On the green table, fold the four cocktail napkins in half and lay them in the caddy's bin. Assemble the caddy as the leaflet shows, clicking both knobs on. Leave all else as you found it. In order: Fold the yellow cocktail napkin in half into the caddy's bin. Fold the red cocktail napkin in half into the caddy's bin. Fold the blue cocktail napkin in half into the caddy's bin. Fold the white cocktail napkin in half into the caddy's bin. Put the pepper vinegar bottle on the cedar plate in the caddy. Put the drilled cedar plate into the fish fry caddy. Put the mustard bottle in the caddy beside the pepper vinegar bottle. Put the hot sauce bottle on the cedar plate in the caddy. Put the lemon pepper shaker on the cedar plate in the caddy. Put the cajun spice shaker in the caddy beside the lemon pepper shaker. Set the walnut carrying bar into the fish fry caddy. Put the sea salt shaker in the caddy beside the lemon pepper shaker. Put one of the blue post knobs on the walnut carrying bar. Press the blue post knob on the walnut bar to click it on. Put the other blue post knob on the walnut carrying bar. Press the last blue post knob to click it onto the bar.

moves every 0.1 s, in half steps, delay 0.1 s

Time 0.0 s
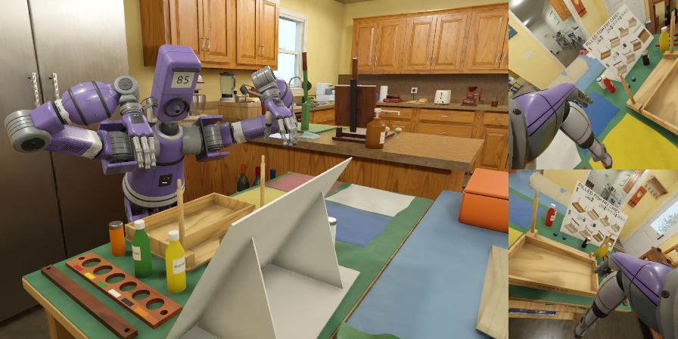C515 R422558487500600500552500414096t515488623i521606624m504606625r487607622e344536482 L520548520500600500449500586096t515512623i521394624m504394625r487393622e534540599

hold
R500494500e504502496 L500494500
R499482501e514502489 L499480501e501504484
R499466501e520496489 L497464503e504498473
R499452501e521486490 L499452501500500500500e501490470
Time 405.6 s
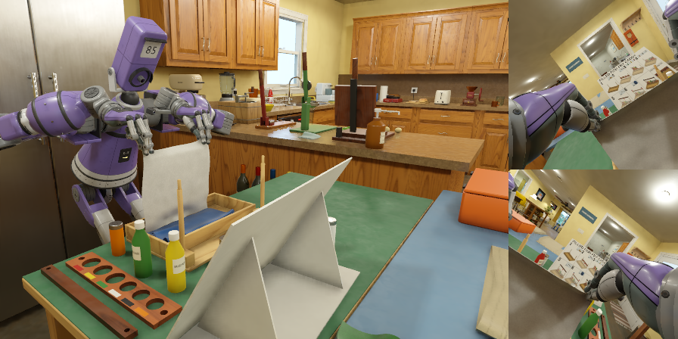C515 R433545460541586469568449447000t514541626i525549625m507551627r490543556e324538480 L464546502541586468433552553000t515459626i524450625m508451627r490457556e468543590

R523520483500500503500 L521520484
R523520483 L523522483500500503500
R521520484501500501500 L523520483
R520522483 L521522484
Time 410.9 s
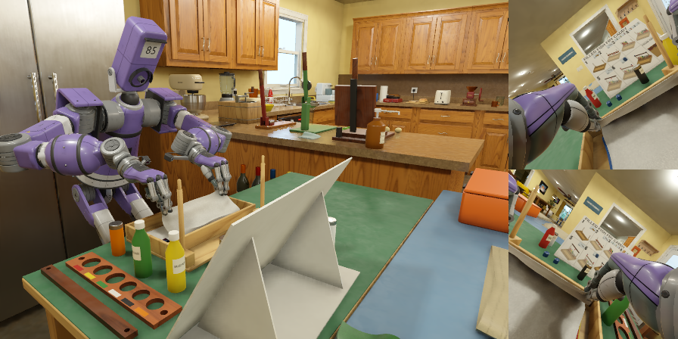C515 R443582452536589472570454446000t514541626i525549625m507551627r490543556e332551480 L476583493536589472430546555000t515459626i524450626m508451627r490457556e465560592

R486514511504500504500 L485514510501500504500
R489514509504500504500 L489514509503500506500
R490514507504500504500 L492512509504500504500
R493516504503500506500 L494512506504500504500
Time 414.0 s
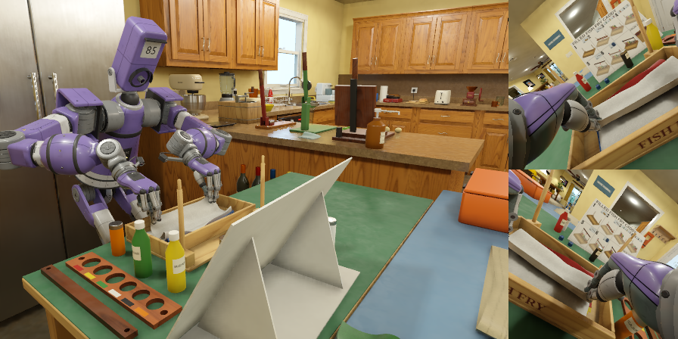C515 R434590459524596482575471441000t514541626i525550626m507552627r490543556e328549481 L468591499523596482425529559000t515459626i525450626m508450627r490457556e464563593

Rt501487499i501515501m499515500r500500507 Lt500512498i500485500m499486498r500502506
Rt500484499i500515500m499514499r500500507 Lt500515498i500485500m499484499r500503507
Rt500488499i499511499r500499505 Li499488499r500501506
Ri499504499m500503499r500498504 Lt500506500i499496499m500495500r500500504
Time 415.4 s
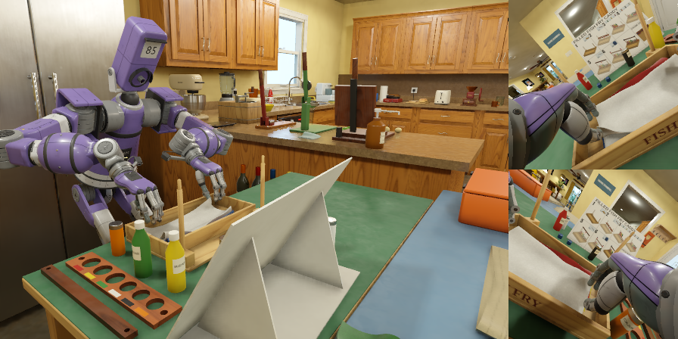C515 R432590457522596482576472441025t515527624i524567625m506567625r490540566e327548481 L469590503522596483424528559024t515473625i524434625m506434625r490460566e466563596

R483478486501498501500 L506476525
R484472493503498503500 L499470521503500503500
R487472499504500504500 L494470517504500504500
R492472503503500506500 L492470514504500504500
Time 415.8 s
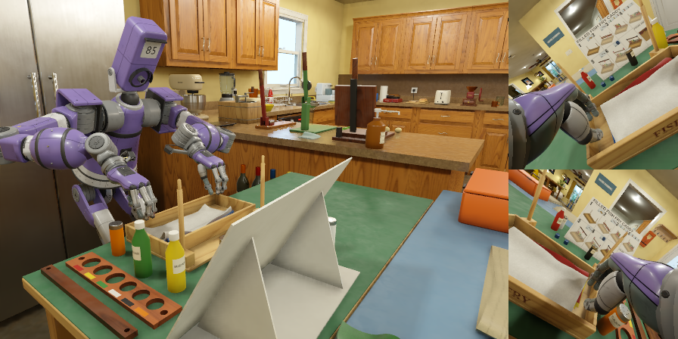C515 R429585455520597484577474441025t515527624i524567625m506567625r490540566e324545481 L469585507520597484424526559024t515473625i524434625m506434625r490460566e468561599

R494474506503500506500 L492472511504500504500e507480499
R496480507 L492478509
R496484507 L494484506501500504500
R497490503501500501500 L497490503
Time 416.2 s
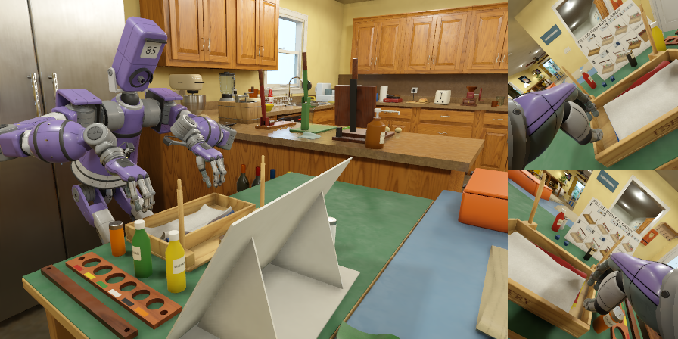C515 R428580456518597485577477441025t515527624i524567625m506567625r490540566e324544481 L468580509518597486423523560024t515473625i524434625m506434625r490460566e469558599

hold
R500500500
hold
Rt500503500i500497500m500497500 L501500499t500496499i500501500m500502500
R507502496t500505500i500495500m500495500 L504502493t500494499i500503500m500504500
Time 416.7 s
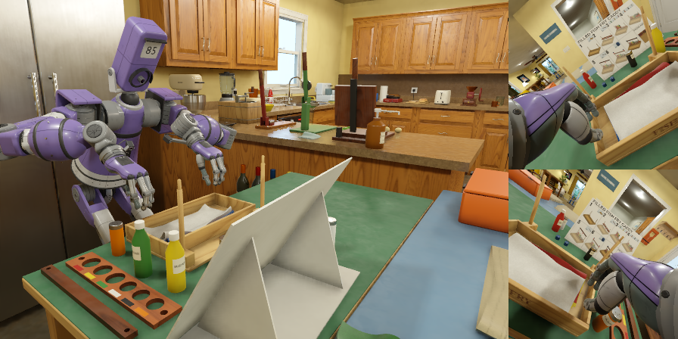C515 R427580457518597486577477441024t515527624i524566625m506566625r490540566e324544481 L468580509517597486423522560023t515472625i524434625m506434625r490460566e469558599

R516502493t500505500m500495500 L510502484t500495500m500504501
R524504490500502500500t500504500i500495500m500494500 L515504479t500497500i500503500m500505500
R528506488t500504500i500495500m500495500 L518506473t500497500i500503500m500505500
R532510487t500504500i500495500m500494500e532504496 L522508469501498499500t500496500i500503500m500506499
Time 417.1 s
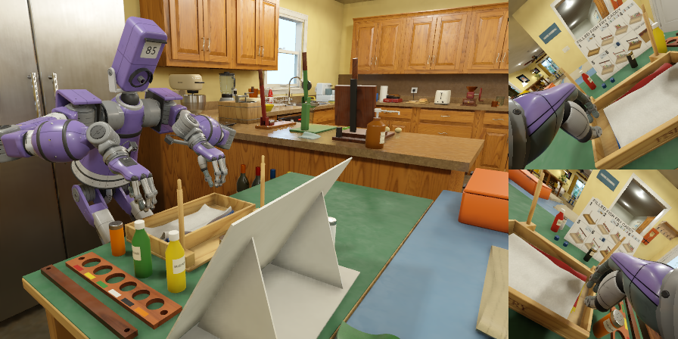C515 R431581455517597486577478440011t515533624i524560625m506559626r490540566e329545480 L471581505517598486423522560013t515467624i524438625m506440625r490460566e468558596

R537512486t500504500i500495500m500494500e535502496 L524512462i500503500m500505500
R542516483501500499500t500505500i500495500m500494500 L527516456t500496500i500504500m500505500
R542522483t500505500i500495500m500495500 L528520457t500496500m500504500
R541524487501500501500t500505500i500495500 L527522459t499496500i500504500m500505500
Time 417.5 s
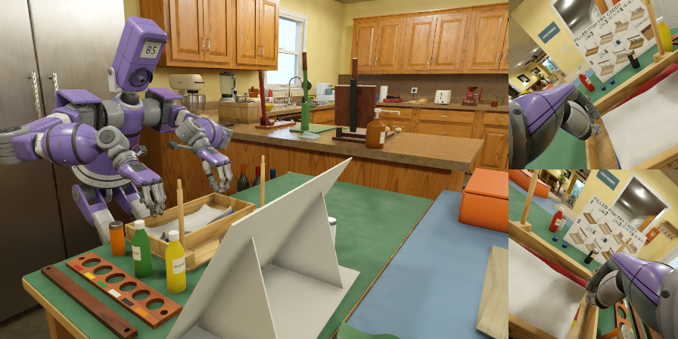C515 R440584451518598487577478440000t515539625i524554626m506552626r490540566e337546479 L476584497518598487423522560003t516462624i524442625m506446625r490460566e465557591

R537524488t500505500 L522524463500500500500t499496500i500504500
R530524490t500504499i499497499m500497499r500500499 L517526469t500496500i500504500
R520524491t500508497i498495498m499495497r500500497 L514524477i500504500
R511522494500500500500t500506498i499496499m499496498 L510522487499500501500t500497500i500504500
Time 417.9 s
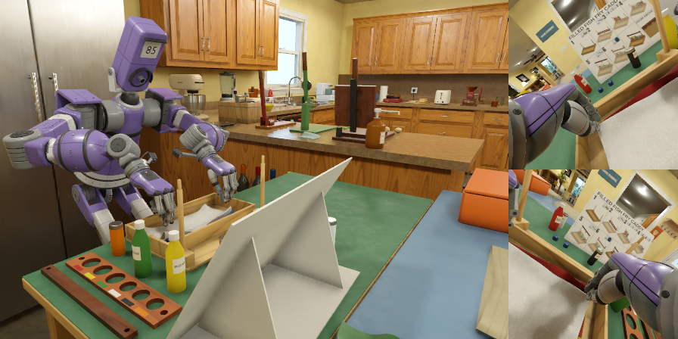C515 R446589449517598487577479440000t515542624i524551625m506550625r490540565e344549479 L480589490517598488423521560000t515459625i524446625m506449626r490460566e462557586

R506518494t500504499i499498500m500498499r500500497 L507520493t500496499i500501500m500502499
R503510497r500500497 L503512497t501491497i499502499m500504498r500500498
R501504499i499497499m500496499r500501498 L500506500t501492497r500500497
Rt501509497i499495498m499494498r500501498 Lt501490496i499503498m499506497r500500497
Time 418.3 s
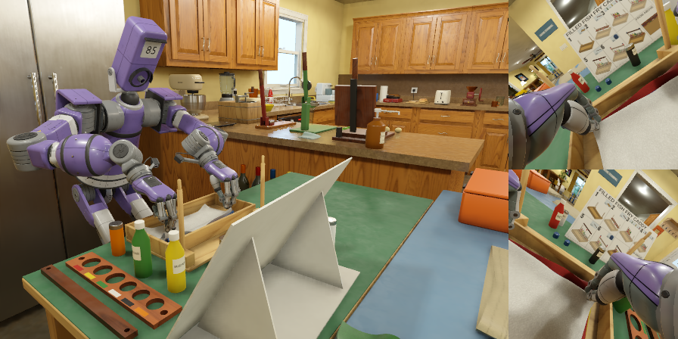C515 R447591449517598487577479440000t515541625i523550626m507550625r490541561e345550480 L481592489517598487422521560000t516457624i523447625m506449626r490460564e461559586

Rt501512496i499494498m499492497r500501498 Lt501489496i499504498m499507497r500500497
Rr500501497 Lr500500497
Lr500500497
Rt501512496i498494498r500501497 Lr500500497
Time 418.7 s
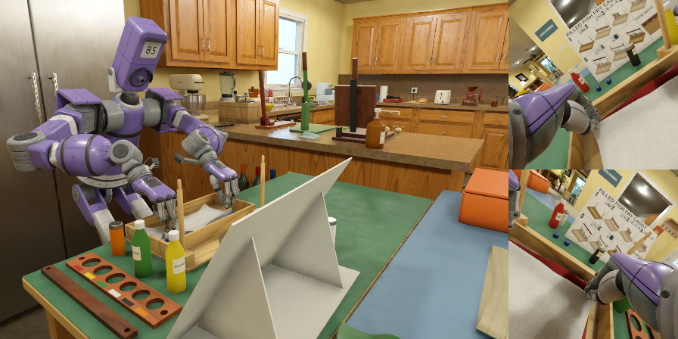C515 R447591449517598487577479440000t515542625i524549625m506548626r490542558e345550480 L481592490517598487422521560000t516456624i523447625m506450625r490460561e461559586

R501502499 L501500499r500499497
R504506499r500501498 L504504496r500499497e501492499
R506508497 L506506494500502500500
R507510496 L507508496r500499498
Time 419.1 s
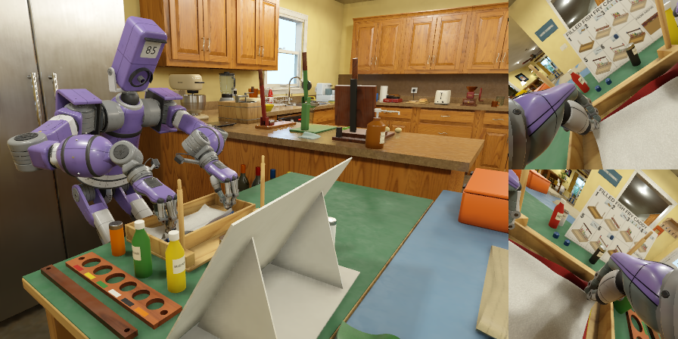C515 R447592448517598487577479440000t515542625i523549625m506548626r490543556e346550480 L481592489517598487423521560000t516456624i523447625m506450625r490459557e461558585

R506510494 L506510497
R506510497 L504510496r500499499
R504510496 L504510496
R506510497 L506510497r500499500
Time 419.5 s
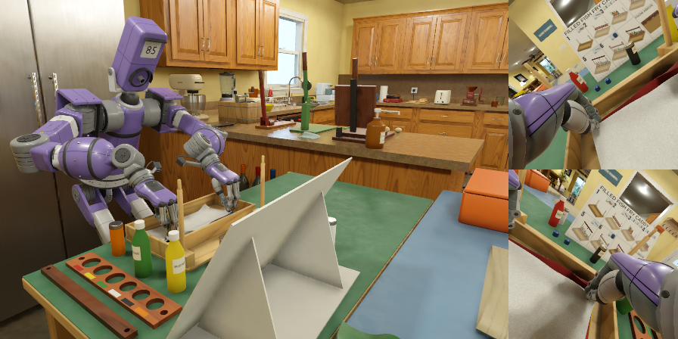C515 R449594447517598487577479440000t515542625i523549625m506548626r490543556e347551480 L482594488517598487423521560000t516456624i523447625m506450625r490457556e461558585

R506510497 L504512499
R503510497 L501512499
R500512497 L501512499
R500510500 L501508499
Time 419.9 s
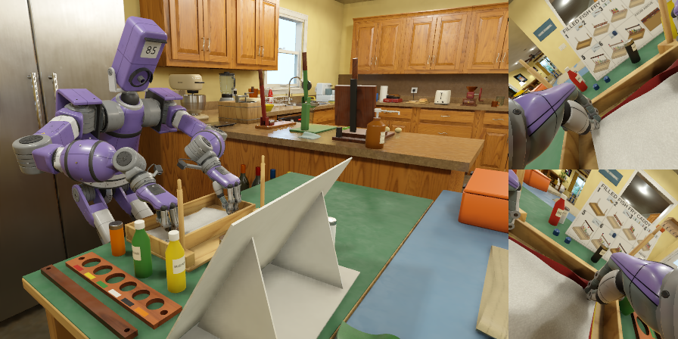C515 R449597447517598487577479440000t515542625i523549625m506548626r490543556e348552480 L483597488516598487423521560000t516456624i523447625m506450625r490457556e460559585

R500506500
L500500500
hold
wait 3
R500486500 L500486500
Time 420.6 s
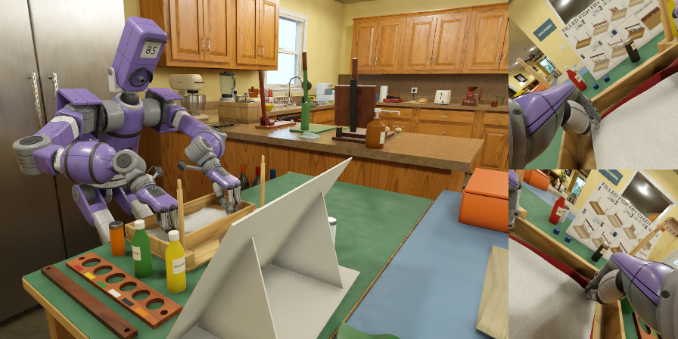C515 R449597447517598487577479440000t515542625i523549625m506548626r490543556e348552480 L483597488517598487423521560000t516456624i523447625m506450625r490457556e460559585

R499470501 L499470501
R494454503500500503500e494474494 L493454507501500501500
R486446509501500504500 L486448517504500504500t501490496
R473440519504500507500t501504498i500502500m500502499r500499502 L475444528506500506500t500498499i500498500m500499499r500501502
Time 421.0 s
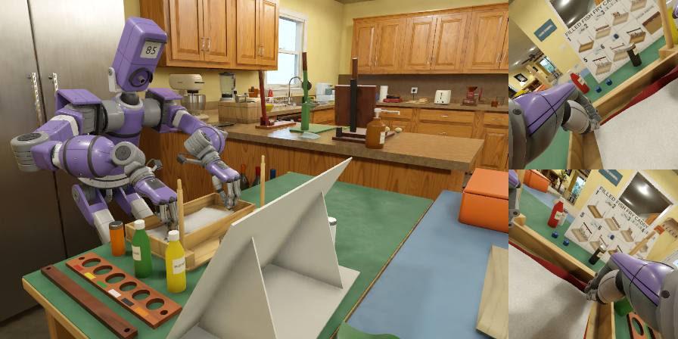C515 R448589447515598488577480440000t515542625i523549625m506548626r490543556e347548479 L482589489515598488423519560000t516456624i523447625m506450625r490457556e462556585

R462444527507500507500t500489500i501513501m500511499r500499505 L466444537507500507500t500514501i500488501m501485500r500501505
R455452529509502508500t500481500i502525501m501522501r500497509 L462454541509502508500t499524501i501484501m501479501r500503509e519480518
R455462529507502510500t500479500i500521500m501524501r500498508 L462464541507502510500t499523501i500483501m500483500e517482517
R462476524506500508500t500485500i499514499m500516500 L469476534506502508500i500488500m500488500r500501505
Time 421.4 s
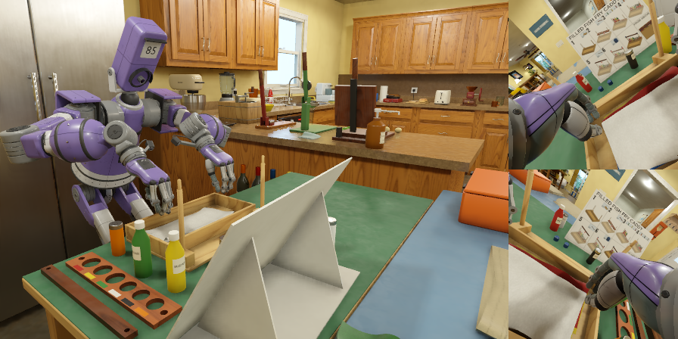C515 R439579453510599492578487438027t515527625i525570626m507568626r490540564e340543479 L474579497510599492422513562028t515475625i524432626m507432626r490460564e465553589

R472486520504500507500 L476486527507500507500
R485494510504500504500 L486494514m500496500
hold
R500500500 L500500500
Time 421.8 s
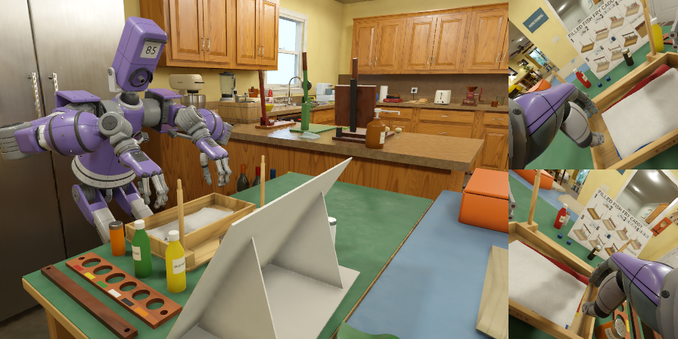C515 R435577456507600494578491438040t515519624i523574625m506574625r490540566e338542479 L471577501507600495422509562039t515480625i524426625m506426625r490460566e466552590

R500500500
hold
R499500501 L500500503
R500500503 L499500504 B501499500
R499500507 L499500507 B503498500
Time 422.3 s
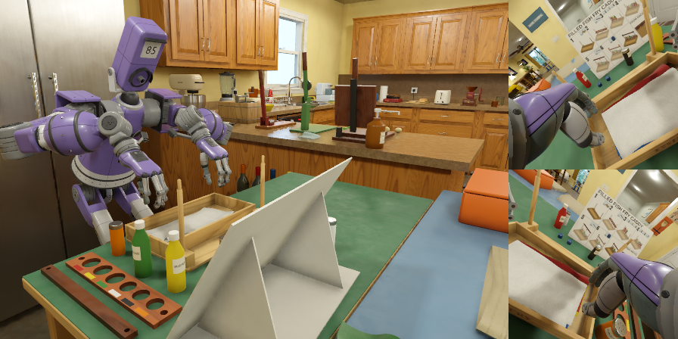C515 R435577456507600494578491438040t515519624i523574625m506575625r490540566e338542478 L471577502507600495422509562040t515481625i524426625m506426625r490460566e466552590

R499500507 L499500507 B504497500
R499502510 L499502510 B504497500
R497500514 L496502513 B505496500
R494500517 L494500517 B506495500
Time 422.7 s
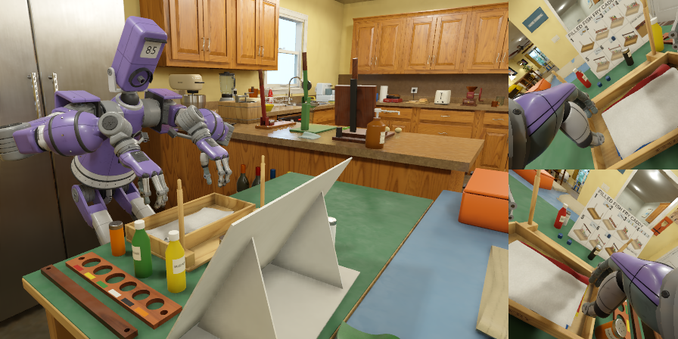C515 R435577457507600494578491438040t515519624i523574625m506575625r490540566e338542476 L471577502507600495422509562040t515481625i524426625m506426625r490460566e468553590

R496500516 L497500517 B507494500
R496502518 L497500517 B508494500
R495500523 L495500523 B509493500
R496500524 L495500523 B509492500
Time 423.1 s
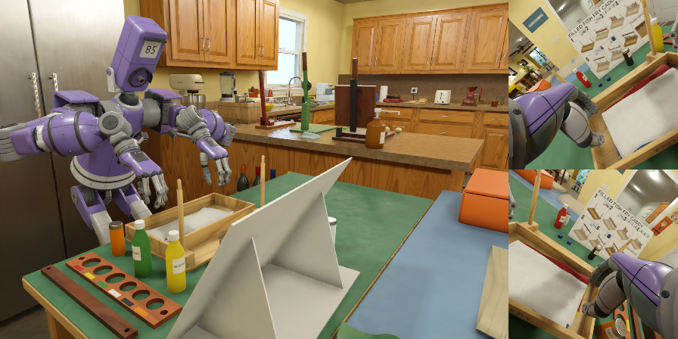C515 R435577456507600494578491438040t515519624i523574625m506575625r490540566e337542472 L471577502507600495422509562040t515481625i524426625m506426625r490460566e470554589

R496500524 L495500525 B510492500
R493500527 L493500527 B511491500
R495500528 L495502528 B511491500
R495500531 L493500530 B512491500
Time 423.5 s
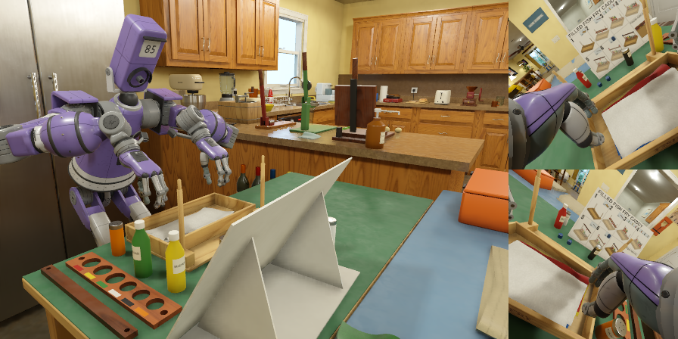C515 R435577456507600494578491438040t515519624i523574625m506575625r490540566e338543467 L471578501507600495422509562040t515481625i524426625m506426625r490460566e473555587

R492500531 L492500531 B513490500
R493500533e497492500 L495500531 B513490500
R493500533 L493500533 B513489500
R492500534 L492500534 B513489500
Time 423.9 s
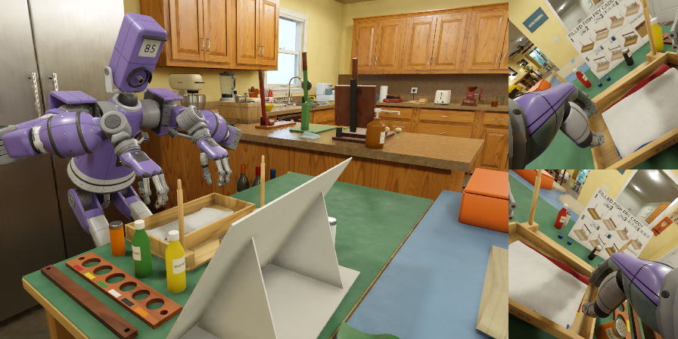C515 R435577456507600494578491438040t515519624i523574625m506575625r490540566e338542461 L471577502507600495422509562040t515481625i524426625m506426625r490460566e476556585

R490502535 L492502537e512500528 B514489500
R492500534 L492500534 B514489500
R493500535 L493500535 B514489500
R493500535 L492500534 B514489500
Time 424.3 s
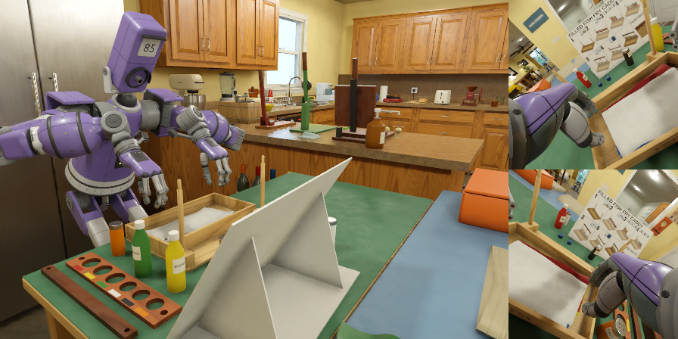C515 R435577457507600494578491438040t515519624i523574625m506575625r490540566e340542453 L471577502507600495422509562040t515481625i524426625m506426625r490460566e480557584

R492500537 L493500535 B514489500
R493500535 L493500535 B514489499
R493500533 L493500533 B514489499
R492500534 L492500534 B514489500
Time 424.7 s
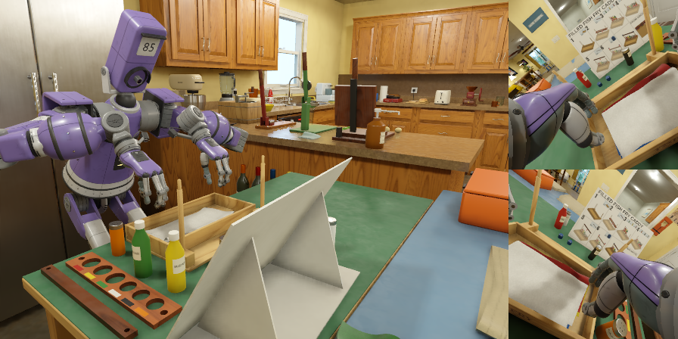C515 R435577457507600494578491438040t515519624i523574625m506575625r490540566e342542446 L471577502507600495422509562040t515481625i524426625m506426625r490460566e483558582

R493500533 L493500533 B513489500
R495500531 L493500533 B512490500
R493500533 L492500531 B512490500
R493500530 L493500530 B512491500
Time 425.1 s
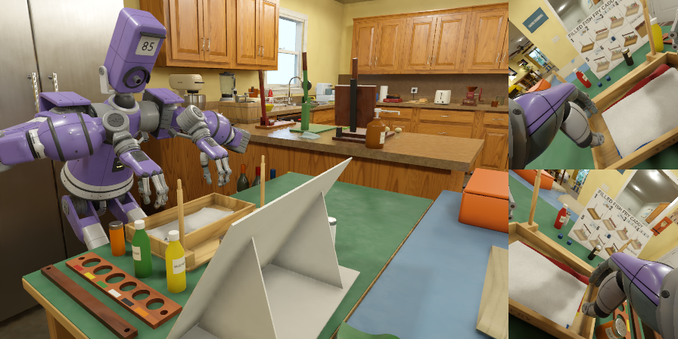C515 R435577457507600494578491438040t515519624i523574625m506575625r490540566e346543439 L471577502507600495422509562040t515481625i524426625m506426625r490460566e485559580

R495500528 L495500528 B511491500
R496500527e514494500 L495500525 B511491500
R495500525 L495500523 B510492500
R493500521 L495500523 B509493500
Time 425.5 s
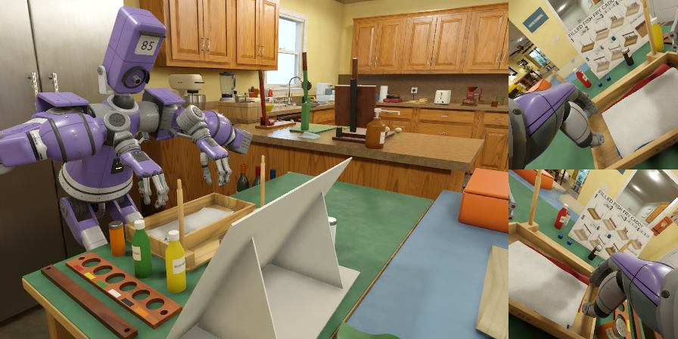C515 R435577456507600494578491438040t515519624i523574625m506575625r490540566e349542434 L471577501507600495422509562040t515481625i524426625m506426625r490460566e486559578

R496500521 L495500523 B508494500
R496500518 L496500518 B507494500
R497500517 L496500516 B507494500
R497500514 L497500514 B506495500
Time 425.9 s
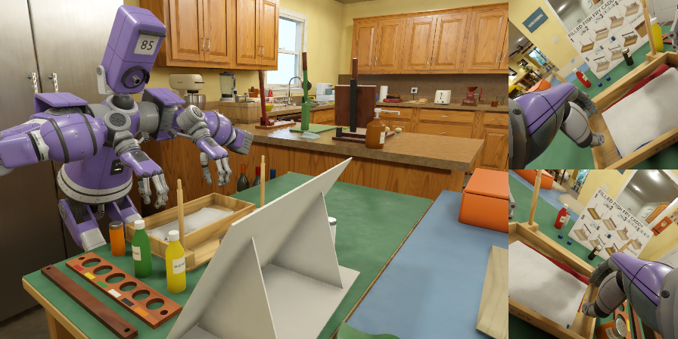C515 R435577456507600494578491438040t515519624i523574625m506575625r490540566e352543430 L471577502507600495422509562040t515481625i524426625m506426625r490460566e488559578

R497500511 L497500511 B505496500
R499500510 L499500510e503494511 B504497500
R497500509 L499500507
R499500504 L499500504 B502499500
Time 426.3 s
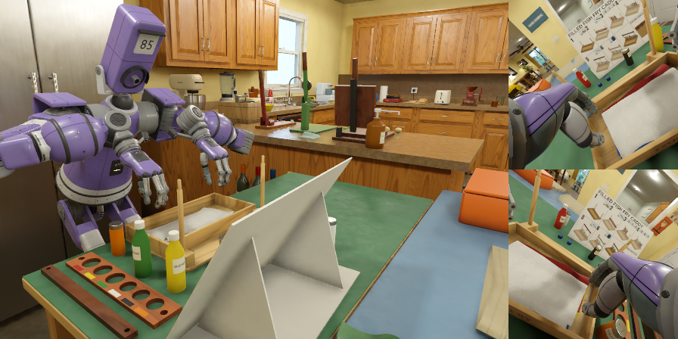C515 R435577456507600494578491438040t515519624i523574625m506575625r490540566e353543428 L471577501507600495422509562040t515481625i524426625m506426625r490460566e488559577

hold
hold
hold
hold
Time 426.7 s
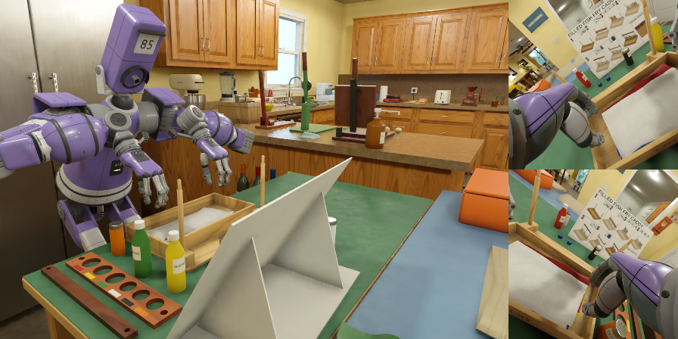C515 R435577456507600494578491438040t515519624i523574625m506575625r490540566e354543427 L471577501507600495422509562040t515481625i524426625m506426625r490460566e489559577

R496484496500498500500t500496500i500504500m500504500 L496488493500502500500t500501500i500499500m500499500e506482494
R490468490501494501500t500490500i500510500m500510500 L491476486501506501500e511464489
R486458489501492501500t500485500i500515500m500515500 L490468482501508501500e511452483
R484456487501492501500t500486500i500514500m500514500 L489464480501508501500e513450484
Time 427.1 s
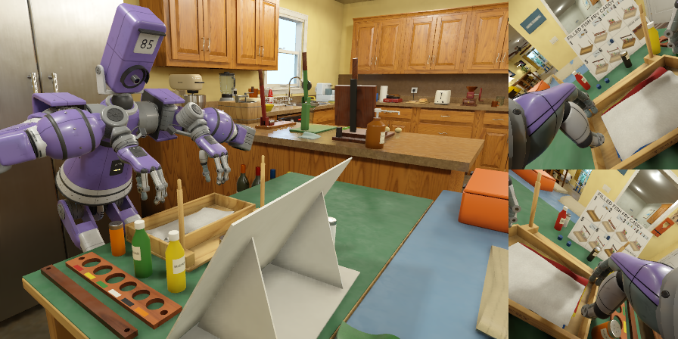C515 R434572455506600495580492441058t515511625i523584626m506584625r490540566e351540427 L470574499507600496424508565041t515481625i524425625m506425625r490460566e490553575

R483452483501492501500 L489462477500508503500e508446480
R483452480501490501500 L486462475500510503500e507446482
R480458478503488503500 L483460469500512503500e504446479
R477462475503486503500 L481458465501512501500e500444469
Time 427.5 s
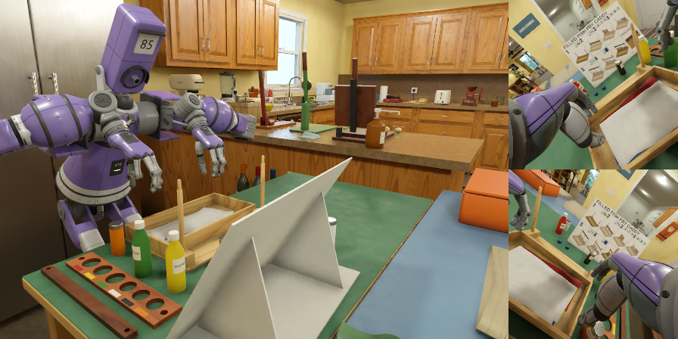C515 R430563451505600497584494446076t515502625i523592625m507592625r490540566e344536428 L467566494505600496429506570041t515481625i524425625m506425625r490460566e491542571

R471472469501482504500 L478460459501514501500e497458463
R469480463500476503500 L476464454501516501500
R464484456500472503500 L473466445501520501500
R461486451501470501500 L470466437501522501500
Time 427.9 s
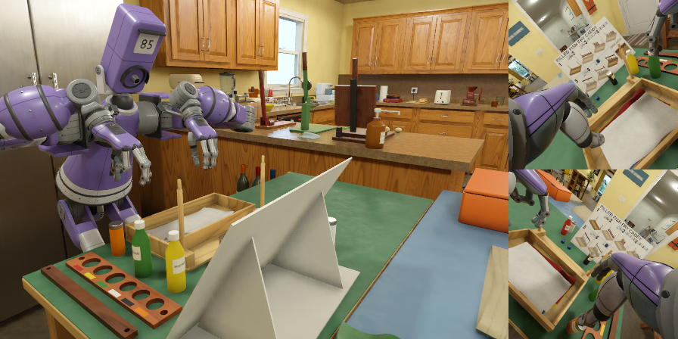C515 R423558444503600498592496461076t515501624i523592625m507592625r490540566e331534430 L462558485503600497437505578041t515481625i524425625m506425625r490460566e490535562

R459486445501466501500 L467466428501522501500
R456488437500464503500 L463466418503524503500
R454492432500462503500 L463470413503526503500
R456494431501462504500 L463476410501528501500e467476434
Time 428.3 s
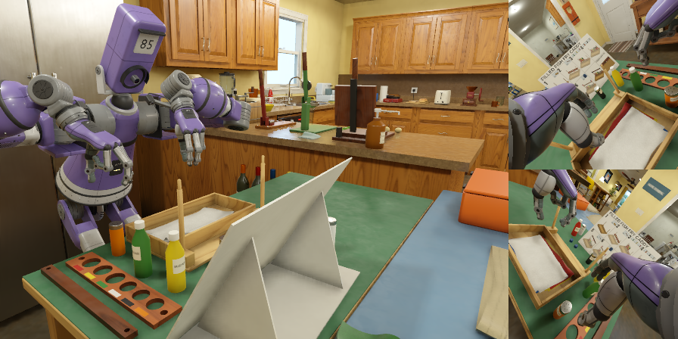C515 R415555432502600499599498485076t515501624i523592625m506592625r490540566e320534435 L454551469501600499451501587041t515481625i524425625m506425625r490460566e485531547

R456496431501462504500 L464482408501528501500
R459498434500462503500 L467488408501526501500
R457504432499462501500 L470498405500524503500
R460506435499462501500 L472504405499522501500
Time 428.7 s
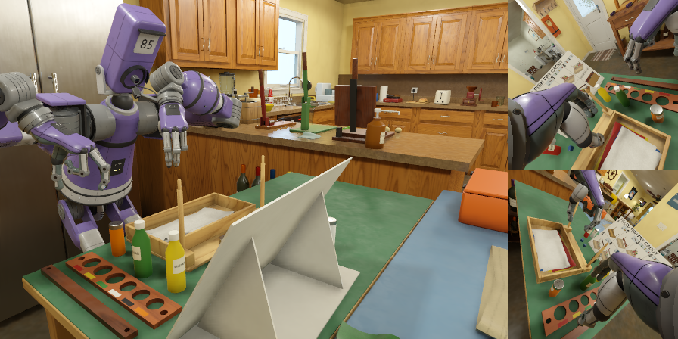C515 R406555418501600501599499511076t515501624i523592625m506592625r490540566e317534436 L447549450500600501469499595041t515481625i524425625m506425625r490460566e476527533

R464508437499464501500 L475510405497522500500e450494442
R470510439499466501500 L478514411499520499500e449482449
R473510445499470501500 L484518420499518499500e452472458
R476510451499472501500e518504493 L485518429497518500500e455472466
